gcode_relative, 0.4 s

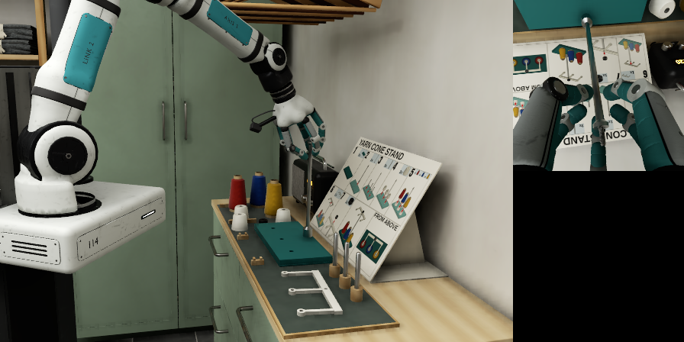R 419 494 260, 35 33 -88, 34 82 45, 31, tips 0 -23 146, 22 -7 146, 14 19 146, -14 19 146, -22 -7 146. Base. Camera 691 -740 463, -31 93 -20, 95 32 1

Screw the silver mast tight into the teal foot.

G91 G1 X0.9 Y0.9 Z8.2 A-13.2 B2.9 C22.9 S32.6
M100 (thumb) 0.0 -4.6 2.8
M100 (index) 7.9 -2.0 4.9
M100 (middle) 5.6 6.9 4.9
M100 (ring) -4.9 7.2 5.2
M100 (little) -9.1 -2.6 4.9
